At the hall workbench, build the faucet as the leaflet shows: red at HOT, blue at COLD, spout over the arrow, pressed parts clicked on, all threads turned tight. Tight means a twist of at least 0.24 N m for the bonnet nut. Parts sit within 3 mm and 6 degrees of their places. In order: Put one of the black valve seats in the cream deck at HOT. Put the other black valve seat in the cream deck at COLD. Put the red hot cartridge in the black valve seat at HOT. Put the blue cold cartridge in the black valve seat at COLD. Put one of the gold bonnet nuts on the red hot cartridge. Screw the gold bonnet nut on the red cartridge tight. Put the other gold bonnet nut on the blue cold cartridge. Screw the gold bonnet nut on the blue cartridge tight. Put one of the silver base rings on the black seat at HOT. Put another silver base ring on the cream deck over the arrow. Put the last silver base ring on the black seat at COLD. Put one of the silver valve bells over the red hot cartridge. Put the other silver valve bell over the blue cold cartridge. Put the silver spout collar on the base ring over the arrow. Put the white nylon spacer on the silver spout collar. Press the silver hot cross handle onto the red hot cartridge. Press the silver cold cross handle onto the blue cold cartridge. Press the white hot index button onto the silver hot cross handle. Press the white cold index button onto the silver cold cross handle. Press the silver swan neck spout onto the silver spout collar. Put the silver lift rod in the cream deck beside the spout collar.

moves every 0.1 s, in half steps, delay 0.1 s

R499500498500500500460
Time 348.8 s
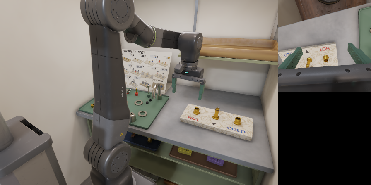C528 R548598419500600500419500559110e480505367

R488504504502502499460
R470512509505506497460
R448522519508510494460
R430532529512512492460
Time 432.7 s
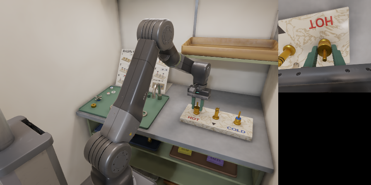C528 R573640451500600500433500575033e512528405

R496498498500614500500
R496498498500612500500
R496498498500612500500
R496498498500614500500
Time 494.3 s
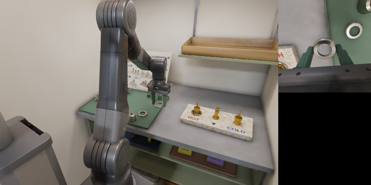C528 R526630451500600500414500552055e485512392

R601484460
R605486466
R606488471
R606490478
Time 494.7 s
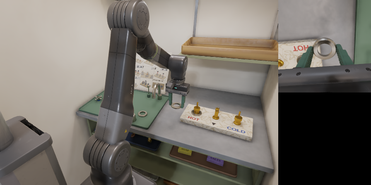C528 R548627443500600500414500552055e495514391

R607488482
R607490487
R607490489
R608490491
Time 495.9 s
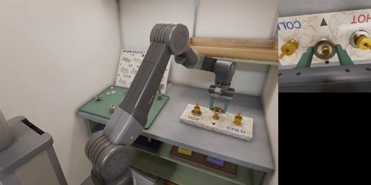C528 R595634437500600500414500552055e523531399

R497498499
hold
hold
R496498501
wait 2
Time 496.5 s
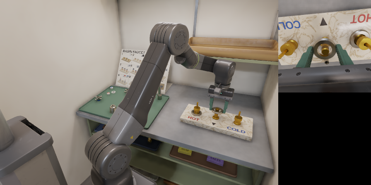C528 R594634438500600500414500552055e523531399

hold
R497508499
R497520499
R497532499
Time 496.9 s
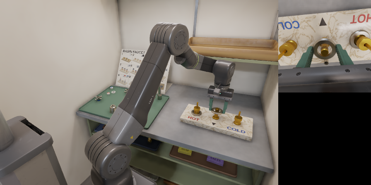C528 R594636438500600500414500552055e523531399

R497538499
R497538499
R499530498
R499516498
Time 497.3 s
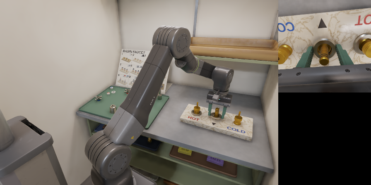C528 R594645438500600500414500552055e526534401

hold
hold
R497498499500500500512
hold
hold
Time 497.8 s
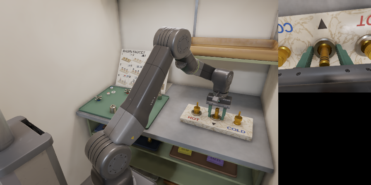C528 R594645438500600500414500552054e526535402

hold
hold
hold
R499476498
R497452499
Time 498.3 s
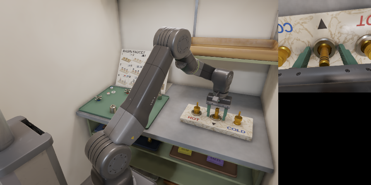C528 R594644438500600500414500552067e525534401

R493424500
R485408503
R460414508
R431432516
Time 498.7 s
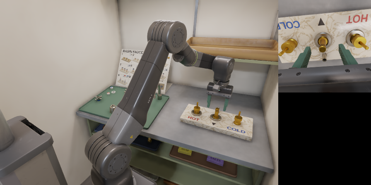C528 R590626439500600500414500552067e518526397

R408456522
R399476523
R398490524500500500500
R398496524
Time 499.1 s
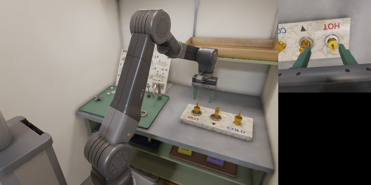C528 R569620444501600500414501552067e504518394

R395500524
R395500524
R398498524
R398498524
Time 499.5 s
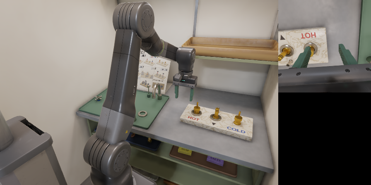C528 R547620450501600500414501552067e492514392

R395500524
R397500523
R397506523
R399516523
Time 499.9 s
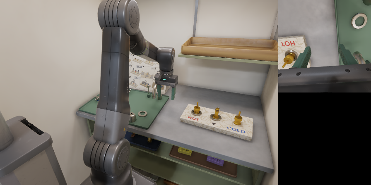C528 R524621456501600500414501552067e482511391

R404530523
R410544521
R418558518
R428564516
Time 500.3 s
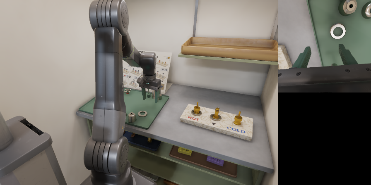C528 R505630461501600500414501552067e475512396

R447556512
R466544507
R484524501
hold
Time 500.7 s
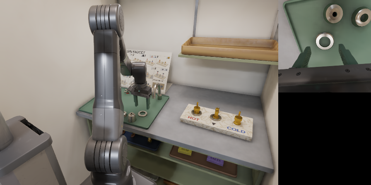C528 R496640463501600500414501552067e473515402

hold
hold
hold
R503498498
hold
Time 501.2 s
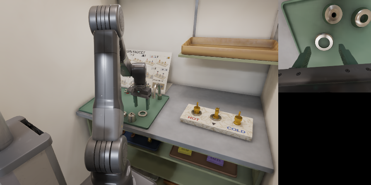C528 R496640463500600500414500552067e473515402

hold
R501498497
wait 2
R501514497
R501528497
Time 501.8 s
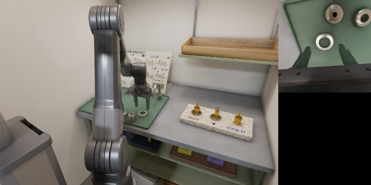C528 R497640463500600500414500552067e473516403

R502536499
R502538499
R501534497
R501526497
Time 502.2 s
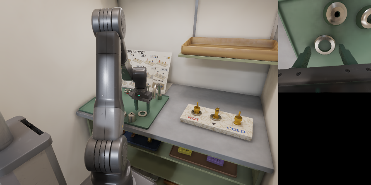C528 R497649463500600500414500552067e474519409

R499514498
hold
hold
R501498497500500500481
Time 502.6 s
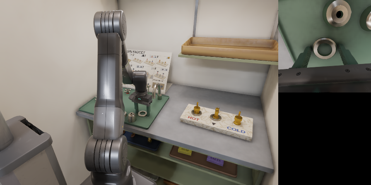C528 R497651463500600500414500552067e474520410

hold
hold
hold
hold
hold
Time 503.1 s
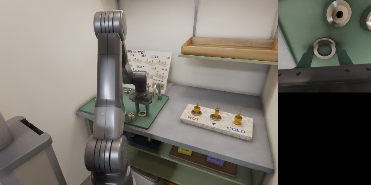C528 R497651463500600500414501552053e474520410

R501498497500500500493
R501498497500500500504
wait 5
R499478498
R499452498
R501424497
R507408495
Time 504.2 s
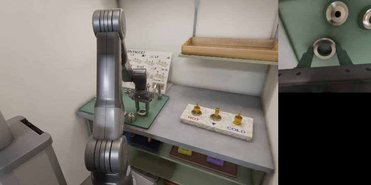C528 R497645463500600500414501552053e473516404

R535420488
R565444477
R587468471
R598484469
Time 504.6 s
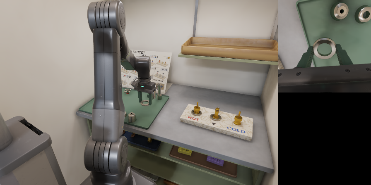C528 R506630460500600500414500552053e477512394

R602492468
R601492467
R601492467
R599492468
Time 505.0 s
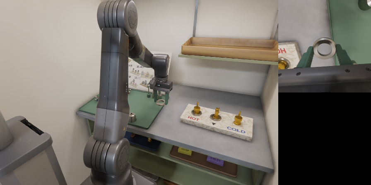C528 R528628453500600500414500552053e486513393

R599492468
R599490468
R599490468
R598492466
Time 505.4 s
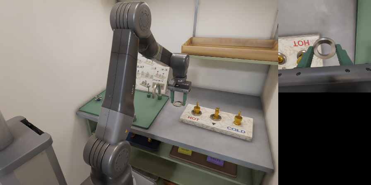C528 R551626446500600500414500552053e496515393

R598490466
R599490468
R599490468
R599492468
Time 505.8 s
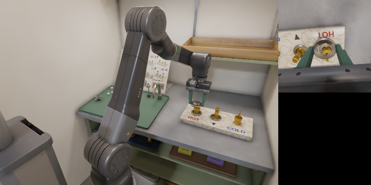C528 R573624439500600500414500552053e508520393

R598492469
R598492469
R598490469
R598490466
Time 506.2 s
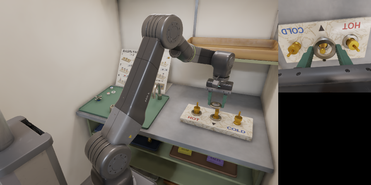C528 R595623432500600500414500551053e521527393

R597490467
R590496472
R558524482
R522552492
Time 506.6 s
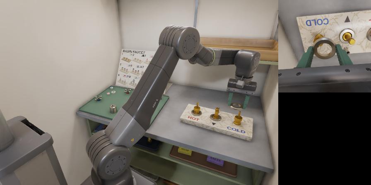C528 R615622425500600500414500552053e534536393

R502556499
R497546499
R496526498
hold
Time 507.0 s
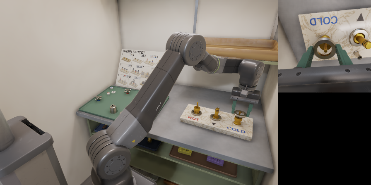C528 R616634425500600500414500552053e536539395

hold
hold
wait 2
R496498501
R494498502
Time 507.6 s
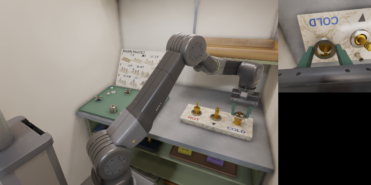C528 R616634425500600500414500552053e536539395

hold
hold
hold
R497504499
R497510499
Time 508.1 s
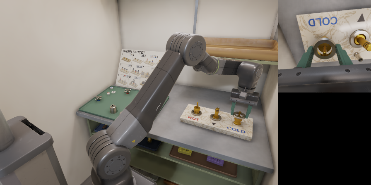C528 R616635425500600500414500552053e536539395

R496512501
R496510501
R497506499
hold
